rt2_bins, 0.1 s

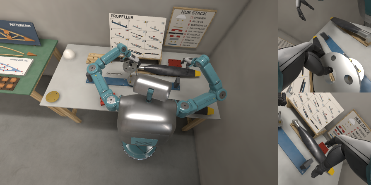R 453 -293 354, 0 0 -100, 97 26 0, 96, tips 15 -12 123, 21 106 124, 4 106 125. L 512 127 248, 0 1 -100, -5 100 1, 39, tips 16 -20 125, 21 -73 125, 4 -74 126. Base. Camera -271 63 1199, 47 0 -88, 8 -100 4

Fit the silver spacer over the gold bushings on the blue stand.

0 128 128 128 128 128 128 0 128 128 128 128 128 128 128 128 128 129 122 121 128 128 127 192 128 128 128 128 128 128 128 128 128 128 128 128
